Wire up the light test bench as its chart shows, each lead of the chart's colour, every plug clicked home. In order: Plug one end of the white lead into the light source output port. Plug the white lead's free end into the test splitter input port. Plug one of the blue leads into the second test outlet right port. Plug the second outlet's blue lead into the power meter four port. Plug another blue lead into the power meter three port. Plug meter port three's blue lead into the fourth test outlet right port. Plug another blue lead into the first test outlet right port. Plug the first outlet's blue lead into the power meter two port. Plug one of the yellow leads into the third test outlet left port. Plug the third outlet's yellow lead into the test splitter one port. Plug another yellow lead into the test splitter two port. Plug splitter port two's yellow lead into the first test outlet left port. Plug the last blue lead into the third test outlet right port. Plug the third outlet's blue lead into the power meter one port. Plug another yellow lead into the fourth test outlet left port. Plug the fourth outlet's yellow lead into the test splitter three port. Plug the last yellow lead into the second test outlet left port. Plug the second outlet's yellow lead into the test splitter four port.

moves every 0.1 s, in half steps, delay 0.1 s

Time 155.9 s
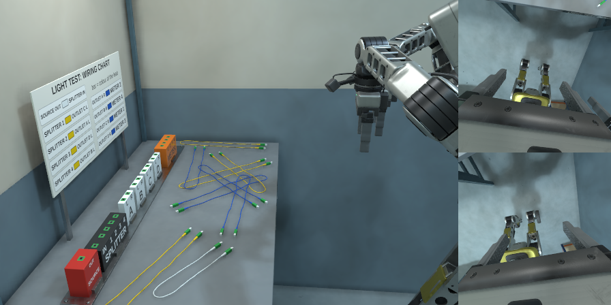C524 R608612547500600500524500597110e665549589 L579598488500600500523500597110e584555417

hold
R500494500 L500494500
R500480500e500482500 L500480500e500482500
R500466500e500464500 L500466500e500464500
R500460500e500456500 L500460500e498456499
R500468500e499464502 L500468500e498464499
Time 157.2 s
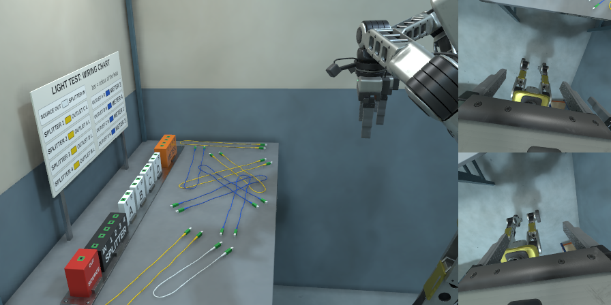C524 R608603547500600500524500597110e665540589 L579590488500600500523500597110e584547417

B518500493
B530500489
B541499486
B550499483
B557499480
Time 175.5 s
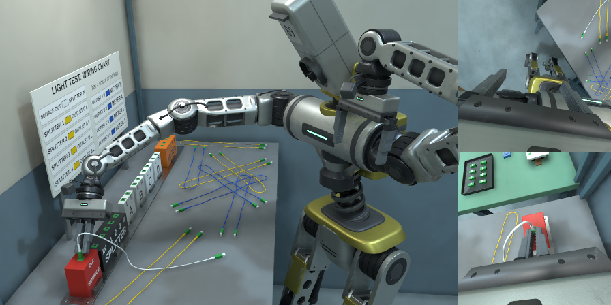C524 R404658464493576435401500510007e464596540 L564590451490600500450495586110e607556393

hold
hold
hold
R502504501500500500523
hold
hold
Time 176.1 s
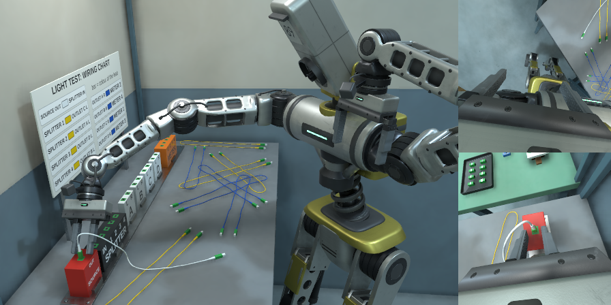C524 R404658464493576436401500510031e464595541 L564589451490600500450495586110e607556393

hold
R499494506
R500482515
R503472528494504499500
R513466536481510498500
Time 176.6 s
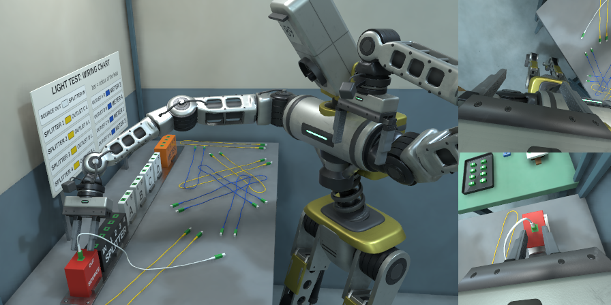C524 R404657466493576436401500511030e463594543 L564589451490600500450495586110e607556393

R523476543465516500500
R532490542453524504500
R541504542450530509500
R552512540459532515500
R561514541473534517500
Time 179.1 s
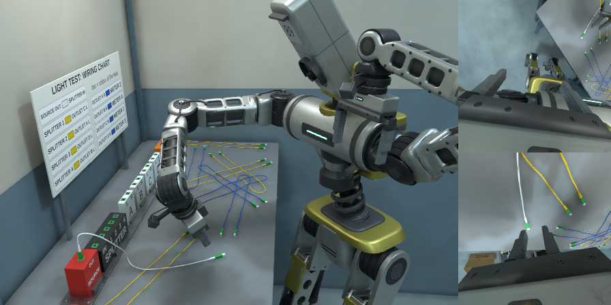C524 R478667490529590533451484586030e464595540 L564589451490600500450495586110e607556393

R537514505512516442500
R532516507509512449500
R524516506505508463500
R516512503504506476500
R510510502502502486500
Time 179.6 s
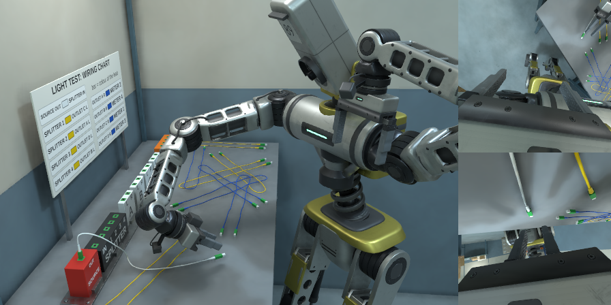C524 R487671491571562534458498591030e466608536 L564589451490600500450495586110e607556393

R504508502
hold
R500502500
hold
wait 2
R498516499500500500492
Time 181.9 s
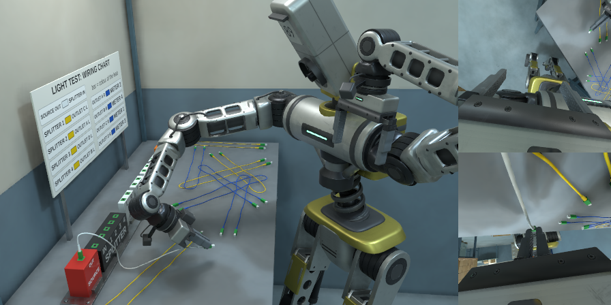C524 R479670489565573520469502595008e464604542 L564589451490600500450495586110e607556393

R406464481479526548500e495450548
R401466481483526549500e500448535
R400468485486528548500
R399470487487526549500
R398470489489526550500
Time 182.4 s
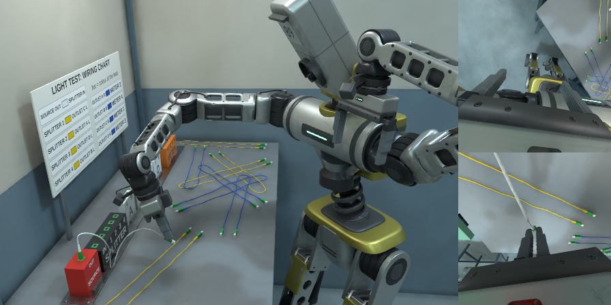C524 R453660484528596493492510599008e463591553 L564590451490600500450495586110e607556393

R397474490493526551500
R397476492499524552500
R399482496506522553500e502472475
R403488497510520552500e502476464
R414498498517514551500e503486449
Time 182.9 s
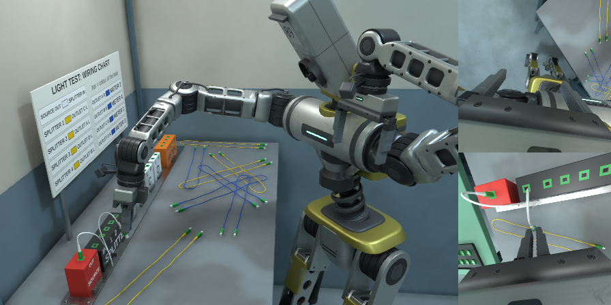C524 R428654482484598487507514599008e464584553 L564589452490600500450495586110e607556393

R426508499521510546500
R445514500522504536500
R462520501518500523500
R480520500510500513500
R491514500
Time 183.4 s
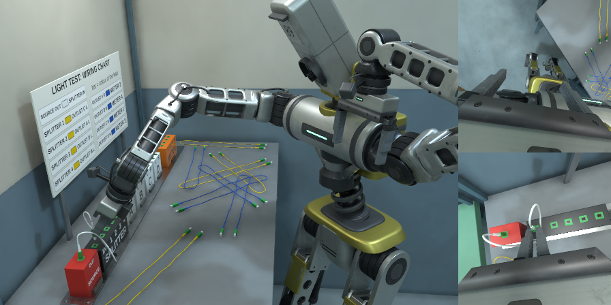C524 R408655482445583506513501599008e464584541 L564589451490600500450495586110e607556393

hold
hold
R502502501
hold
hold
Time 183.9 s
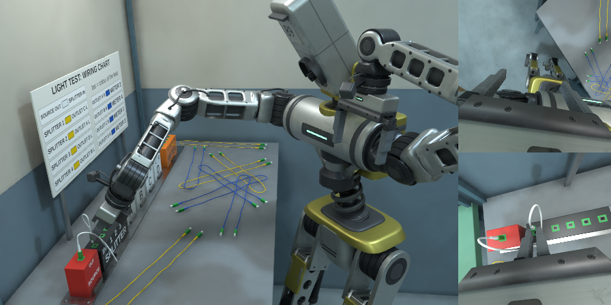C524 R407657482443582507513500599008e464585540 L564589451490600500450495586110e607556393

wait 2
R503504499
R505510498
R505512498
R502510501
R500510500
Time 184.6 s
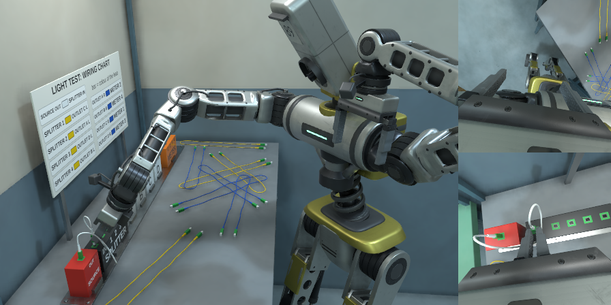C524 R408659482443582507513500599008e464586539 L564589451490600500450495586110e607556393

R500514500
R500520500
R500528500
R500532500
R500534500
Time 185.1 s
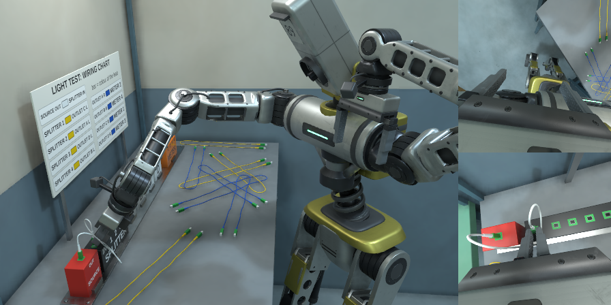C524 R408661482442581507513500599008e464588539 L565589452490599500450495586110e607556393

hold
hold
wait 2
R500514500
R500506500
R500504500
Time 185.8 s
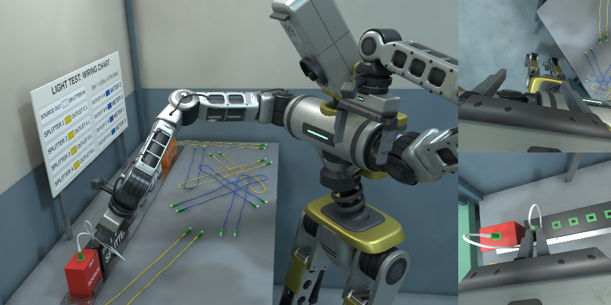C524 R408662482442581507513500599008e464588538 L565589452490599500450495586110e607556393

Re501496498
R500504500501500498500
hold
hold
R500504500501500498522
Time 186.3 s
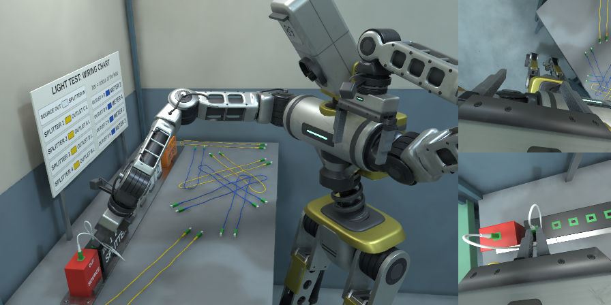C524 R408662482443582507513500599008e464588538 L564589451490600500450495586110e607556393

hold
R500502500500500500500
hold
hold
hold
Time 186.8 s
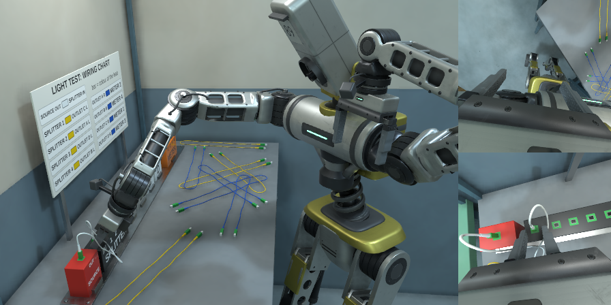C524 R408662482443582508513500599030e464588538 L564589451490600500450495586110e607556393

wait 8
R504494500
R513482499
R526466505491504496500
R540456517477514488500
R548462536464526478500e499472587
R550480555455538468500e503486604
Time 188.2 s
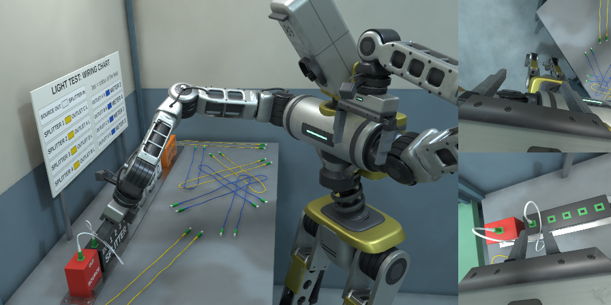C524 R414656483446584503517507598030e464584545 L564589451490600500450495586110e607556393

R550494565454548460500
R547504573456552457500
R545510578458552456500
R542514584458552456500
R540516585459554458500
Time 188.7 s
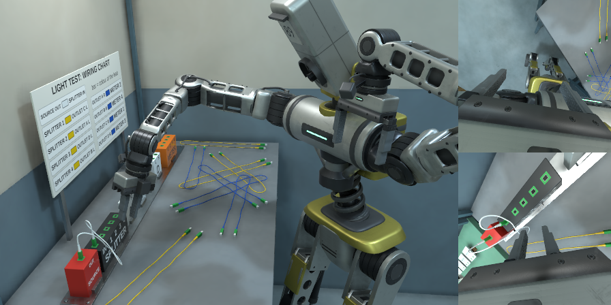C524 R427654500475595483562529573030e467585575 L564589451490600500450495586110e607556393

R535518585458556460500
R533518584456556466500
R531518583454558471500
R527518584454558476500
R525520583454560480500
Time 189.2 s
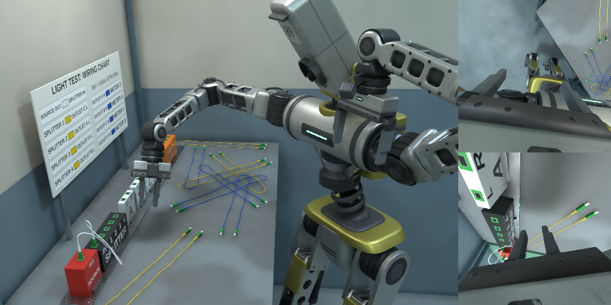C524 R436659523490587452596522519030e485595604 L564589451490600500450495586110e607556393

R525520583455562487500
R523520582457562492500e617516557
R523520582460562496500
R522522579465564500500
R521526577475564502500
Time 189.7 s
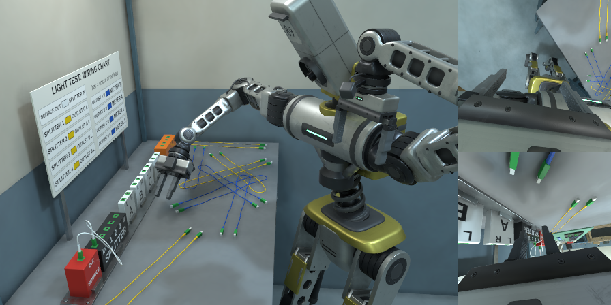C524 R443664545464565433590506458030e515600622 L564589452490600500450495586110e607556393

R519524567486558503500
R516522555494544499500
R512522538501530498500
R507520525503518499500
R504516511503508499500
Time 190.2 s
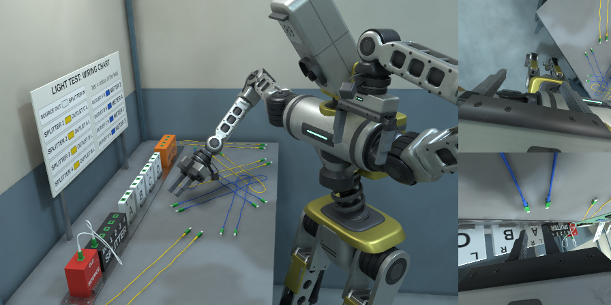C524 R448670562435557449561500421030e525592624 L564589451490600500450495586110e607556393

R500510504
hold
hold
hold
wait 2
R498518499500500500492
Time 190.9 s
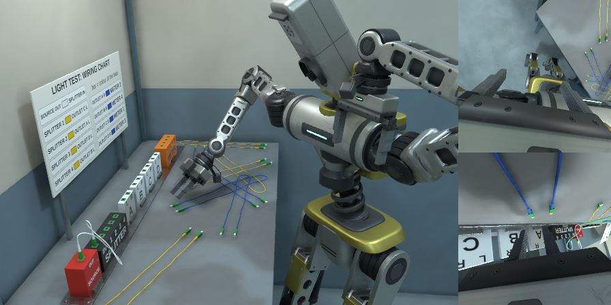C524 R449672563433558452558500419030e523590624 L564589451490600500450495586110e607556393

R498534499
R498536499
R500530500
R502520501
R500510500498500499478e490498498
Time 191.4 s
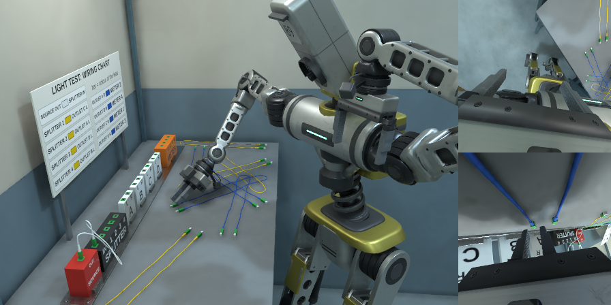C524 R448679563433557452558500419022e519594623 L564589451490600500450495586110e607556393

R499504502e494498499
Re496498498
hold
R500500500
R500488500
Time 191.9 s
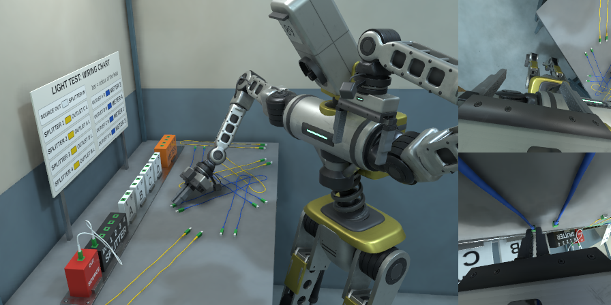C524 R448680563433557452558500419007e518594623 L564589451490600500450495586110e607556393

R500474500503498499500
R496458500504486495500
R491452500509474489500
R484454506518464484500
R482458505526458481500e496510498 Le499500502
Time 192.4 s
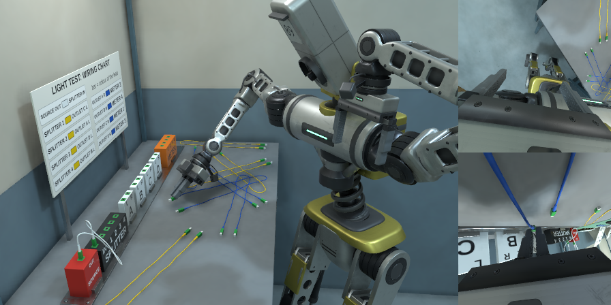C524 R448674563439560449564500423007e525594625 L564589451490600500450495586110e607556393

R479460504533456479500e459492493
R477462503540456478500
R469458506546460480500
R468460508551466483500
R465462506557472485500
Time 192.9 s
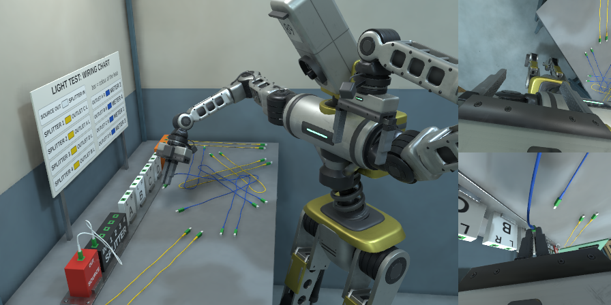C524 R441661565474586455590504457007e516594622 L564589451490600500450495586110e607555393

R462464507558478486500
R458466510560484487500
R456472511562490488500
R455480513564494488500
R454486515564494484500
